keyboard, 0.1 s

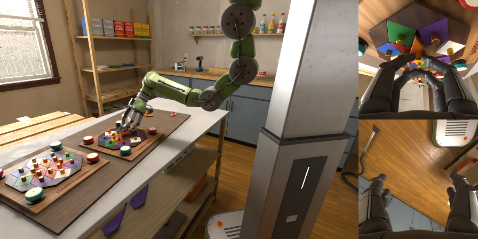R 773 295 1109, 0 100 0, -98 0 -20, 126, tips 18 -74 147, 18 74 147, -18 74 147, -18 -74 147. L -246 375 819, -46 81 -37, 63 0 -78, 8, tips 18 11 147, 18 -13 147, -18 -7 146, -18 5 146. Base. Camera 442, 1 37 93, 100 -2 0

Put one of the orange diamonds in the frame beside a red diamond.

L> d1 f2 e1 x8
